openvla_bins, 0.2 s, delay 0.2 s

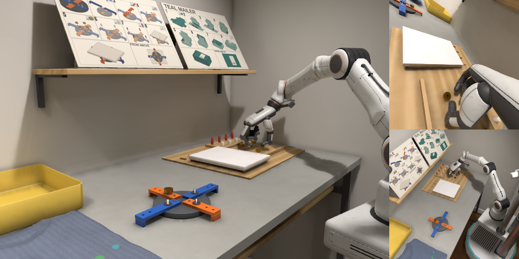R 282 82 1440, 1 99 17, -100 2 -9, 18, tips 24 39 154, 25 94 157, 9 62 105, -14 58 93, -31 55 84. Base. Camera 358, 0 -98 -18

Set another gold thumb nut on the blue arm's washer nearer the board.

128 131 126 128 128 128 32 128 128 128 128 128 128 128 128 128 128 128 128 128 128 128 128 128 128
